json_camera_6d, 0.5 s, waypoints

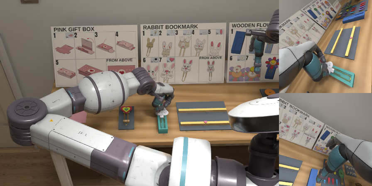R 469 -140 1254, 1 73 68, 17 -67 72, 119, tips 21 -14 152, 30 130 154, 6 130 155. L 106 67 1391, 2 73 68, -67 52 -53, 0, tips 24 -45 134, 27 -71 136, 9 -55 79. Base. Camera 1049, -1 -73 -68
{"right": {"position": [0.469, -0.140, 1.254], "rotation": [-0.985, -0.109, 0.131, 0.171, -0.672, 0.720], "gripper": 0.119, "thumb": [0.021, -0.014, 0.152], "index": [0.030, 0.130, 0.154], "middle": [0.006, 0.130, 0.155]}, "left": {"position": [0.106, 0.067, 1.391], "rotation": [0.743, 0.442, -0.503, -0.669, 0.516, -0.535], "gripper": 0.000, "thumb": [0.024, -0.045, 0.134], "index": [0.027, -0.071, 0.136], "middle": [0.009, -0.055, 0.079]}, "base": [0.000, 0.000, 0.000]}

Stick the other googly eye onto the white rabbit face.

{"right": {"position": [0.469, -0.140, 1.254], "rotation": [-0.985, -0.109, 0.132, 0.171, -0.672, 0.721], "gripper": 0.119, "thumb": [0.021, -0.014, 0.152], "index": [0.030, 0.130, 0.154], "middle": [0.006, 0.130, 0.155]}, "left": {"position": [0.102, 0.067, 1.393], "rotation": [0.744, 0.445, -0.499, -0.668, 0.514, -0.538], "gripper": 0.000, "thumb": [0.024, -0.049, 0.131], "index": [0.028, -0.068, 0.134], "middle": [0.009, -0.055, 0.080]}, "base": [0.000, 0.000, 0.000]}
